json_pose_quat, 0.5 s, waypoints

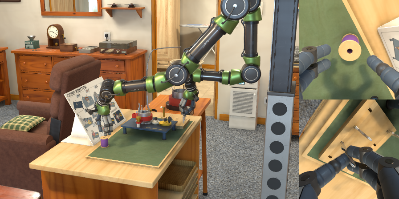R 407 -203 76, 28 10 -96, 64 72 26, 0, tips 0 -7 145, 12 5 147, -12 3 146. L 700 248 94, -3 2 -100, 82 -57 -3, 52, tips 0 35 146, 12 -34 147, -12 -34 147. Base. Camera -162 1936 795, 33 -90 -28, -94 -34 -1
{"right": {"position": [0.407, -0.203, 0.076], "rotation": [0.111, 0.362, 0.920, 0.099], "gripper": 0.000, "thumb": [0.000, -0.007, 0.145], "index": [0.012, 0.005, 0.147], "middle": [-0.012, 0.003, 0.146]}, "left": {"position": [0.700, 0.248, 0.094], "rotation": [0.014, -0.886, -0.463, 0.008], "gripper": 0.052, "thumb": [0.000, 0.035, 0.146], "index": [0.012, -0.034, 0.147], "middle": [-0.012, -0.034, 0.147]}, "base": [0.000, 0.000, 0.000]}

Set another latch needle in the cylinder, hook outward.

{"right": {"position": [0.447, -0.167, 0.126], "rotation": [0.083, 0.140, 0.979, 0.124], "thumb": [0.000, -0.004, 0.143], "index": [0.012, 0.001, 0.145], "middle": [-0.012, 0.002, 0.145]}, "left": {"position": [0.700, 0.249, 0.094], "rotation": [0.014, -0.889, -0.458, 0.008], "gripper": 0.051}, "base": [0.000, 0.001, 0.000]}
